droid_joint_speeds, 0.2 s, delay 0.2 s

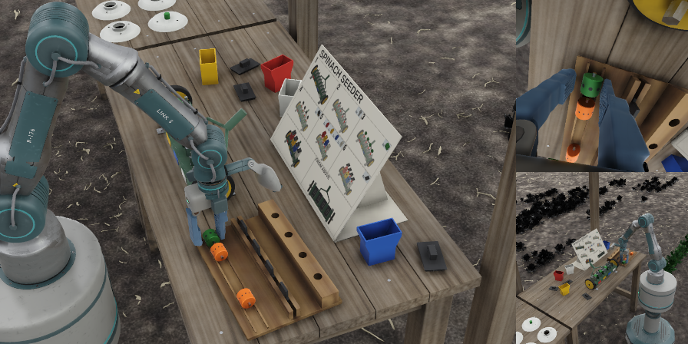R joints 33 19 127 0 35 73, 378 -226 36, 0 1 -100, 96 -29 0, 42. Torso joints 115. Base. Camera -283 -1196 1196, 48 59 -64, 75 -66 -5

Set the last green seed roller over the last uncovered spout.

[0.00, 0.00, 0.01, 0.00, -0.01, 0.00, 0.53, 0.000, 0.000, 0.000, 0.00]
